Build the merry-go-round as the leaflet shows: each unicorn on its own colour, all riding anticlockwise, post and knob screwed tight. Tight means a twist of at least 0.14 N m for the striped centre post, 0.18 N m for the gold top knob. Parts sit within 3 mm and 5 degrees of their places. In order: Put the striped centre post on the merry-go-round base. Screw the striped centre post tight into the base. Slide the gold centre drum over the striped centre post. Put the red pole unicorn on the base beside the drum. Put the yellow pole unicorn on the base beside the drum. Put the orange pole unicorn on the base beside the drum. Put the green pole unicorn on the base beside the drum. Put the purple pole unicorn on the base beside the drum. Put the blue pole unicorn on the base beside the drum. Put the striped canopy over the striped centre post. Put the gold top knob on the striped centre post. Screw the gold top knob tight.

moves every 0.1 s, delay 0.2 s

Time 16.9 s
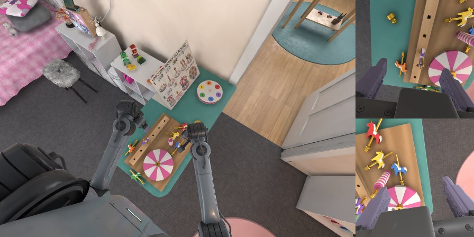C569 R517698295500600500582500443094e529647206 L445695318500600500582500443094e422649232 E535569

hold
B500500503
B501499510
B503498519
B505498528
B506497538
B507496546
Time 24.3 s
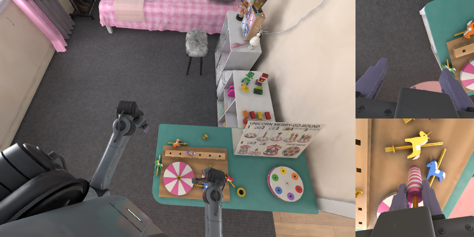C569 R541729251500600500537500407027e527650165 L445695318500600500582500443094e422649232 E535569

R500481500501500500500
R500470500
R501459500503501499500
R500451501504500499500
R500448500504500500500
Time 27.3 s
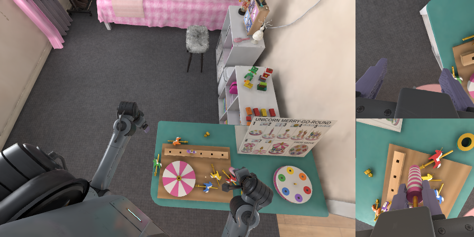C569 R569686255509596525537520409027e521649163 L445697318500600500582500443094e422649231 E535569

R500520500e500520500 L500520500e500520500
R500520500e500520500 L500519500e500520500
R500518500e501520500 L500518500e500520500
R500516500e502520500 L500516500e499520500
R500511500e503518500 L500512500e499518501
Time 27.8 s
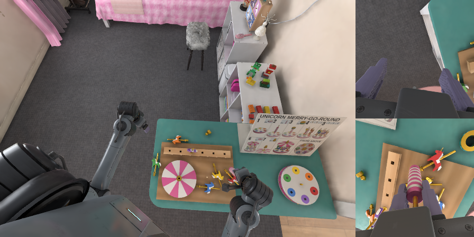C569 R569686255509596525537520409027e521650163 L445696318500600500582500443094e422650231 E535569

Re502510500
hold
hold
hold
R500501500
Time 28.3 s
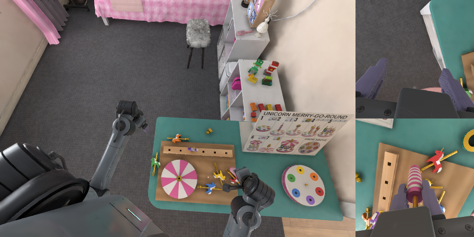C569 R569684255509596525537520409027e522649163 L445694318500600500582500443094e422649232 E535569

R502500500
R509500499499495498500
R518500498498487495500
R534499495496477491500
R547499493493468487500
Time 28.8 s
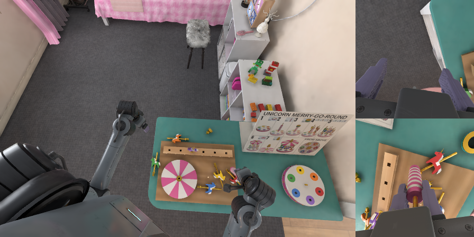C569 R572684255510596525543518412027e522649166 L445695318500600500582500443094e422649232 E535569

R555498492491463485500
R558498492490461485500
R558498492490460486500
R558498492489460488500
R557497493488460491500
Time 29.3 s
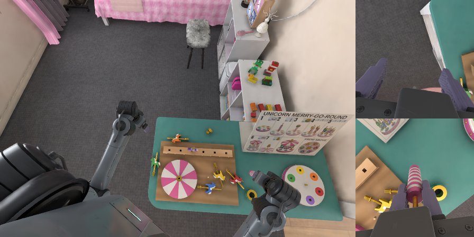C569 R602683251520596520592489463027e528651179 L445695318500600500582500443094e422649232 E535569

R557495494487460494500
R556495495487460499500
R555494495487461502500
R554493496488461504500
R554494496489461505500
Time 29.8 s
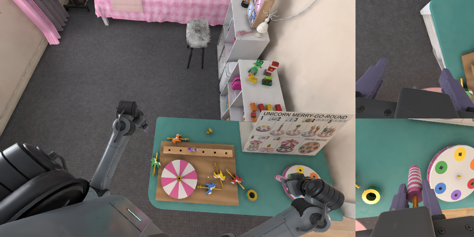C569 R630682248515598512592482534027e551647199 L445695318500600500582500443094e422649232 E535569

R552495496492463505500
R548497495494468505500
R541501493496478504500
R533505492498488502500
R521506493499495500500
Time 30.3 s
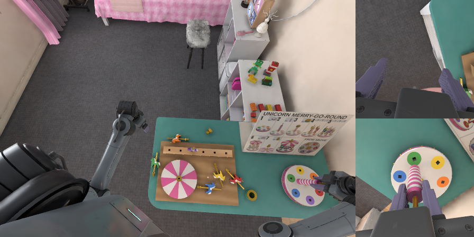C569 R660680245500600501549499587027e584629205 L445695318500600500582500443094e422649232 E535569

R512506496
R505504499
hold
R500500500
hold
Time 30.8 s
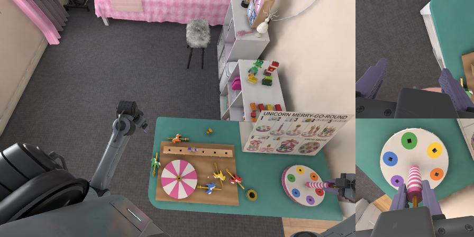C569 R667682243500600500545500589027e591624203 L445695318500600500582500443094e422649232 E535569

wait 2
R500500500
R500501499
R500502499
R500503499
R500504500
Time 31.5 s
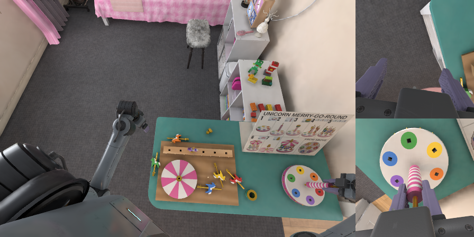C569 R667682243500600500545500589027e590624202 L445695318500600500582500443094e422649232 E535569

R500505500
R500505500
R500505500
R500505500
R500505499
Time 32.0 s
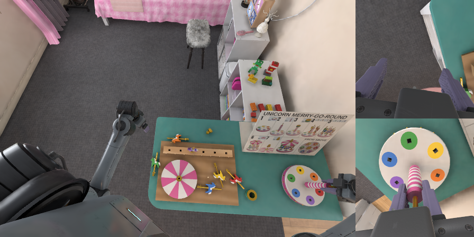C569 R667685243500600500545500589027e591624202 L445695318500600500582500443094e422649232 E535569

R500504499
R500504500
R500505500
R500500500
hold
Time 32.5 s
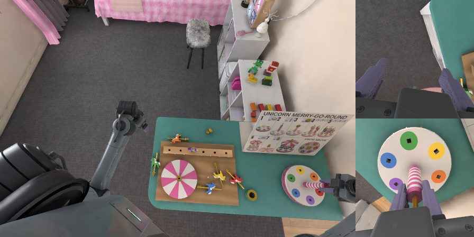C569 R667687243500600500545500589027e591623201 L445695318500600500582500443094e422649232 E535569

hold
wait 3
R500500500500511500500
R500500500500524500500
R500500500500538500500
R500500500500549500500
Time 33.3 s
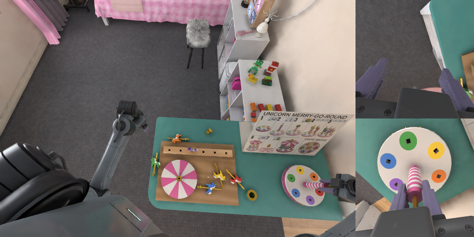C569 R667687243500600500560500580027e590625202 L445695318500600500582500443094e422649232 E535569

R500499500500554500500
R500499499501555500500
R500499499501555500500
R499499500500555500500
R499499500500555500500
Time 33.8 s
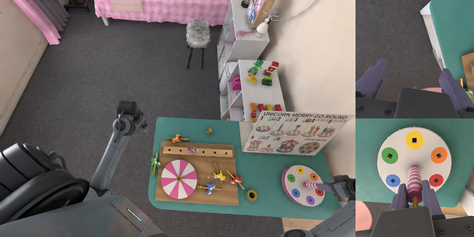C569 R667687243500600500600500493027e586628204 L445695318500600500582500443094e422649232 E535569

R499499500500555499500
R499499500500555499500
R499500500500555500500
R499500500500555500500
R499499500500555499500
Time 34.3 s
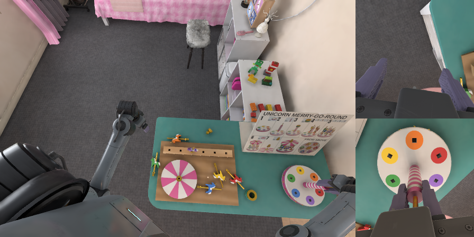C569 R667687243500600500553499415027e585627207 L445695318500600500582500443094e422649232 E535569

R499499501500555499500
R499499501500555499500e505487515
R499499502500555499500
R499499502500555500500
R499499502501554500500
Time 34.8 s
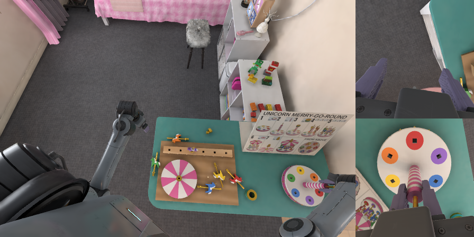C569 R667687242500600499452499412027e588621214 L445695318500600500582500443094e422649232 E535569

R499499502501555500500
R500499503501555500500
R500499503501553500500
R500499503501543500500
R500499503501530499512
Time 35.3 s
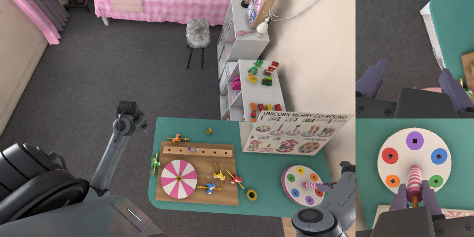C569 R667687242500600499400500497027e592610221 L445695318500600500582500443094e422649232 E535569

R500499503500515499500
hold
R500499503501500500500
R500500501501498500500
R500500499500489500500
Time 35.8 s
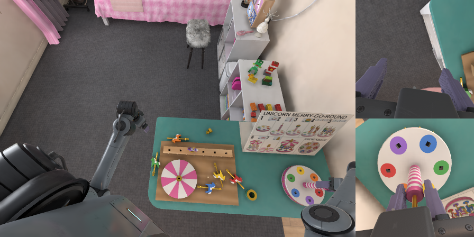C569 R667687243500600499406500535039e593608222 L445695318500600500582500443094e422649232 E535569

R500501500500477500500
R501500500500461500500e494514494
R501500500500448500500
R500501499500443500500
R500500500500443500500
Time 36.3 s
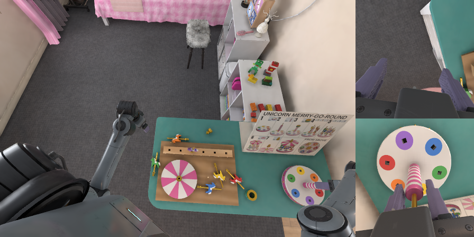C569 R667687243500600499402500479039e591613219 L445695318500600500582500443094e422649232 E535569

R500500500500443500500
R500500500500442500500
R500500500500443500500
R500500500500443500500
R500500500500443501500
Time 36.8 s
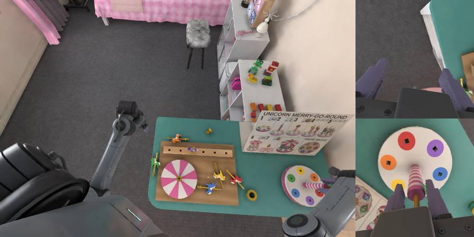C569 R667687243501600499474499403039e587623212 L445695318500600500582500443094e422649232 E535569

R500500500500443501500
R501500500501443500500
R500500500501443500500
R500500500500443500500
R500500500500443500500
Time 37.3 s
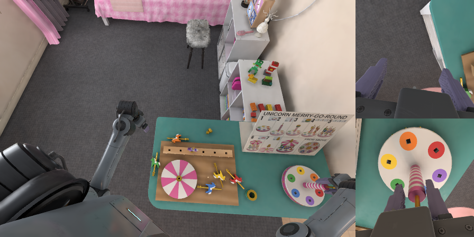C569 R667687243500600500574499433039e585628206 L445695318500600500582500443094e422649232 E535569

R500500500500443500500
R500500500500443501500
R500500500500443501500
R501499500501443500500
R500500500501443500500
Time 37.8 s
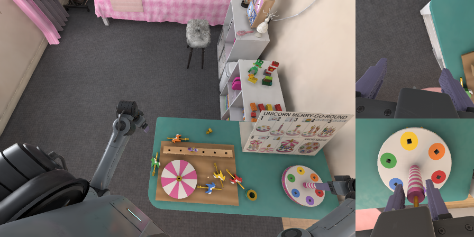C569 R667687243500600499597500525039e587627203 L445695318500600500582500443094e422649232 E535569

R500500500500443500500
R500500500500443500500
R500500500500445501500
R500500500500456501500
R500499500500470500461e507492499
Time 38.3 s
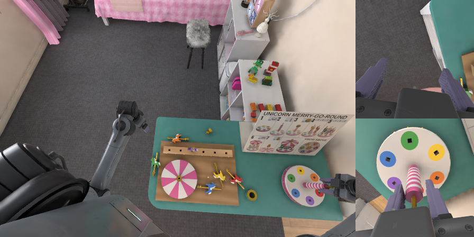C569 R667687243500600500512500599039e594621200 L445695318500600500582500443094e422649232 E535569

R500500500500484500500
hold
R500500500
hold
hold
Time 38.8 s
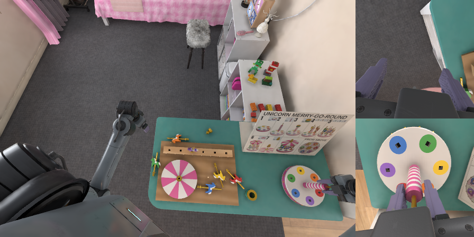C569 R667687242500600499483501598027e596619200 L445695318500600500582500443094e422649232 E535569

R500500502501502500500
R500500502501512500500
R500500502501524500500
R500500502501539500500
R500500502501552500500
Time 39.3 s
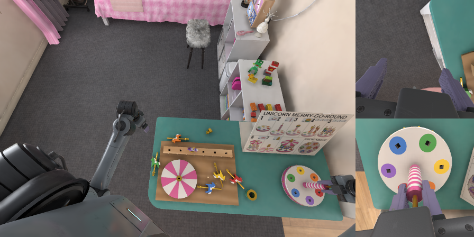C569 R667687242500600499495501600027e595620200 L445695318500600500582500443094e422649232 E535569

R500500502501557500500
R500499502501555500500
R500499502501535500500
hold
hold
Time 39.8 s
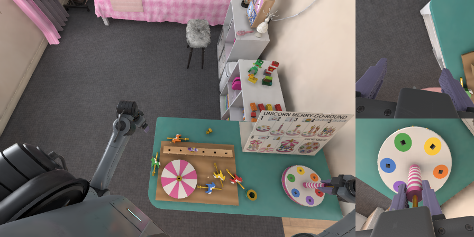C569 R667687242500600499576501565027e589625202 L445695318500600500582500443094e422649232 E535569

R500499502501525499500
R500499502501550499500
R500499502501558499500
R500499502501558499500
R500499502501559499500
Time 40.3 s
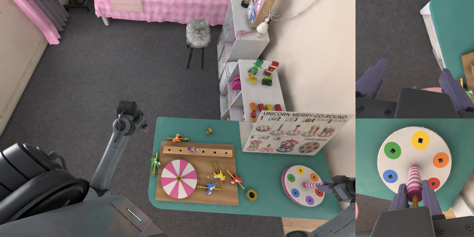C569 R667687242500600499600500509027e586627203 L445695318500600500582500443094e422649232 E535569

R500499502501559499500
R500499502501559499500
R500499502501559499500
R500499502501559499500e501494511
R500499502501559499500
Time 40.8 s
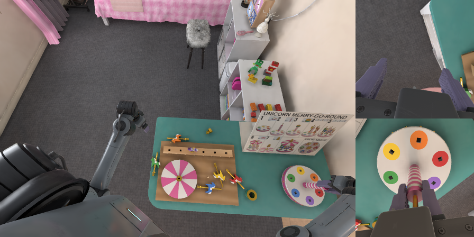C569 R667687242500600499553499415027e585627206 L445695318500600500582500443094e422649232 E535569

R500499502500559499500
R500499502500559499500
R500499502500559499500
R500499502501558499500
R500499502501558499500
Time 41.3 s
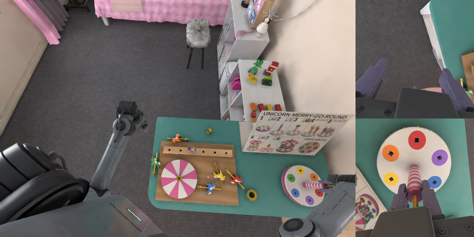C569 R667687242500600499458499409027e588621213 L445695318500600500582500443094e422649232 E535569

R500499502500559499500
R500499502501559500500
R500499502501557500500
R500499502500546500500
R500499502501532500512
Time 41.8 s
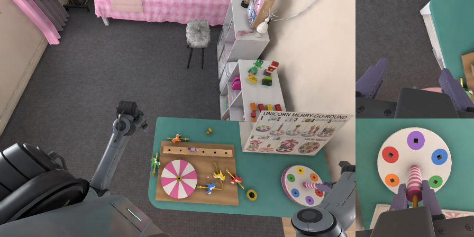C569 R667687242500600499400500495027e592611221 L445695318500600500582500443094e422649232 E535569

R500499502501517499500
R500499502500506500500
hold
hold
hold
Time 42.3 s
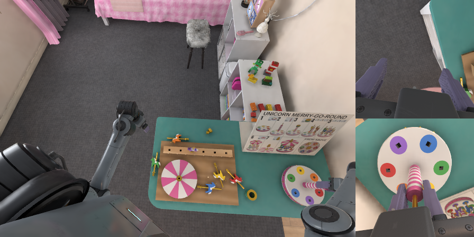C569 R667687243499600499406500534039e593607222 L445695318500600500582500443094e422649232 E535569

R499500500500498500500
R500500500500489500500
R500500500500477500500
R500500499500462500500
R500500500501449500500e491520491
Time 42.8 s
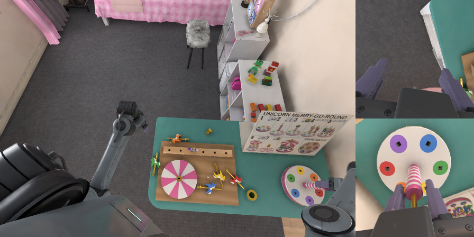C569 R667687243500600499402500517039e593609221 L445695318500600500582500443094e422649232 E535569

R500500500500443500500
R500501500500442500500
R500500500500443500500
R500500500500443500500
R500501500500443501500
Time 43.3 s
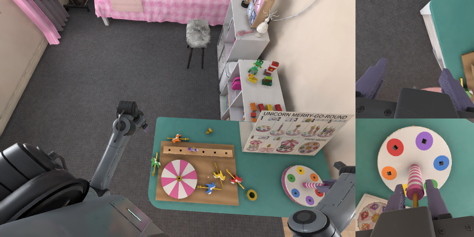C569 R667687243501600499436500424039e588619215 L445695318500600500582500443094e422649232 E535569

R500500500500443501500
R501499500501443500500
R500500500501443500500
R500501500500443500500
R500500500500443500500
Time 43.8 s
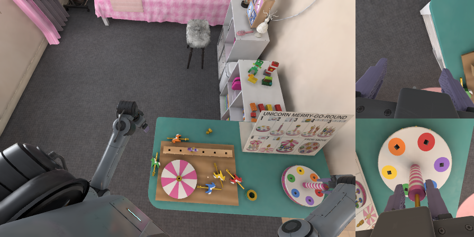C569 R667687243500600499539499408039e585626208 L445695318500600500582500443094e422649232 E535569

R500500500501443500500
R500500500501443500500
R500500500500443500500
R500500500500443500500
R501500500500443500500
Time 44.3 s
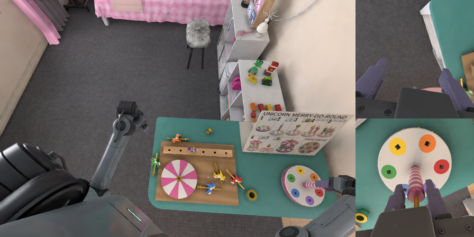C569 R667687243501600500598499482039e585628204 L445695318500600500582500443094e422649232 E535569

R501500500500443500500
R500500500500443501500
R499500500500443501500
R500499501500443500500
R500500500500445500500e512489497
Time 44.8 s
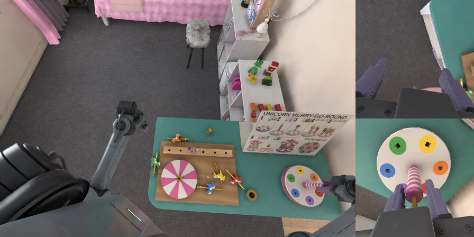C569 R667687243500600500552500585039e591624201 L445695318500600500582500443094e422649232 E535569

R500500500500456501500
R500500500500470501461
R500499500501484500500
hold
hold
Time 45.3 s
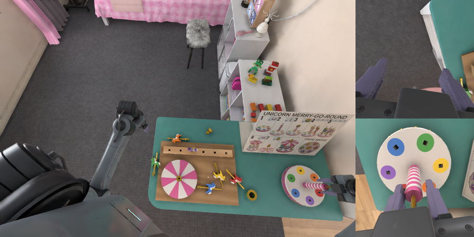C569 R667687243500600500483500599039e596619200 L445695318500600500582500443094e422649232 E535569

R500501501
hold
R499501502500502500500
R499501502500512500500
R500501502500524500500
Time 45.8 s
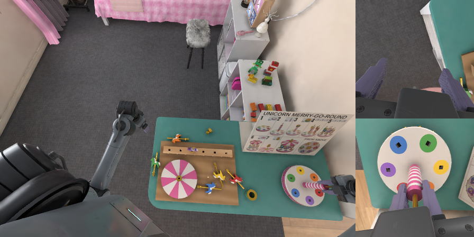C569 R667687242500600500483500599027e595619200 L445695318500600500582500443094e422649232 E535569

R500501502500539500500
R500501502500552500500
R500501502500558500500
R500501502501558500500
R500501502501558500500
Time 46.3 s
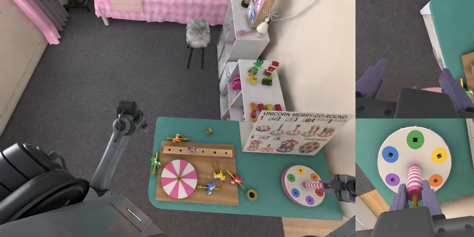C569 R667687242500600499557500582027e590624202 L445695318500600500582500443094e422649232 E535569

R500501502501559500500
R500500502501559500500
R500500502501555499500
R500500502501535499500
hold
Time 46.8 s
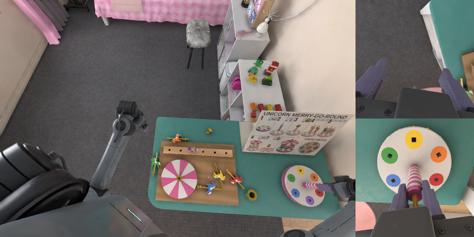C569 R667687242500600499600500499027e586628204 L445695318500600500582500443094e422649232 E535569

hold
hold
R500500502501525499500
R500500502501550499500
R500500502501558499500
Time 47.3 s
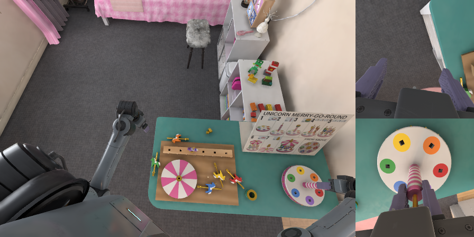C569 R667687242500600499597500474027e585628204 L445695318500600500582500443094e422649232 E535569

R500500502501558499500
R500500502501558499500
R500500502501559499500e503492513
R500500502500559499500
R500500502500559499500
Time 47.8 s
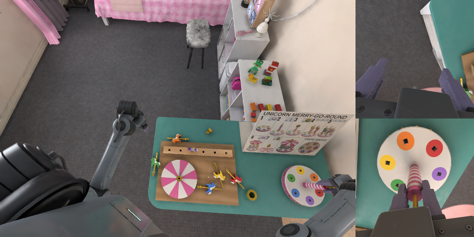C569 R667687242500600499523500403027e586625209 L445695318500600500582500443094e422649232 E535569

R500500502500559499500
R500500502500559499500
R500500502501559499500
R500500502501558499500
R500500502500558499500
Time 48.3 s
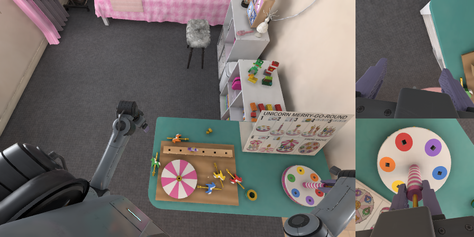C569 R667687242500600499417499444027e589617217 L445695318500600500582500443094e422649232 E535569

R500500502501557500500
R500500502501546500500
R500500502501532499512
R500500502500517500500
R500500502500506500500
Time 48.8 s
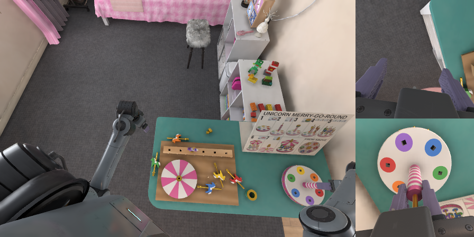C569 R667687242500600499405500530027e593608222 L445695318500600500582500443094e422649232 E535569

hold
hold
hold
hold
hold
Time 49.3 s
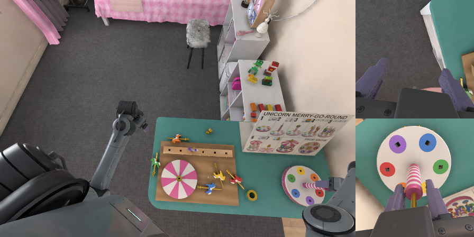C569 R667687243500600499406500535039e593607222 L445695318500600500582500443094e422649232 E535569

R500500500500489500500
R500500500500476500500
R499500500500461500500
R500500500500449500500e492519491
R500500500500443500500
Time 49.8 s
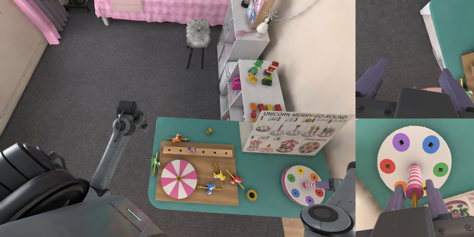C569 R667687243500600499401500510039e592610221 L445695318500600500582500443094e422649232 E535569

R500501499500442500500
R500501500500443501500
R500500500500443501500
R500500500500443500500
R500500500500443500500
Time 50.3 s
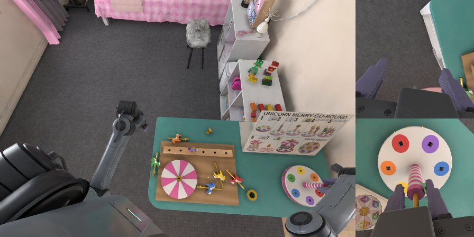C569 R667687243500600499454499411039e588621214 L445695318500600500582500443094e422649232 E535569

R500500500501443500500
R501500500501443500500
R500500499500443500500
R500500500500443500500
R500500500500443500500
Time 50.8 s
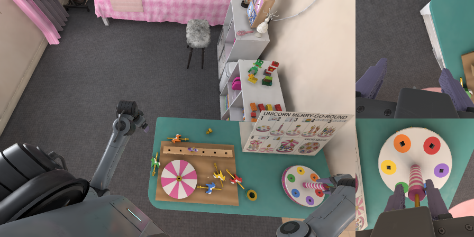C569 R667687243501600500558499418039e585627207 L445695318500600500582500443094e422649232 E535569

R500500500500443501500
R500500500500443501500
R500500501501443500500
R500500500501442500500
R500500499500443500500
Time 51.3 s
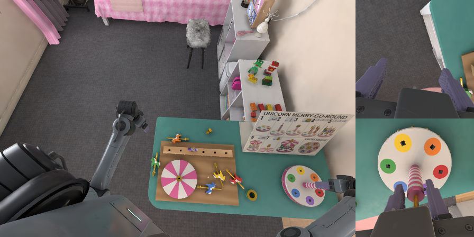C569 R667687243500600500600500503039e586628203 L445695318500600500582500443094e422649232 E535569

R501500500500443500500
R500500501500443500500
R500500500500443500500
R500500500500445501500
R500500500500456501500
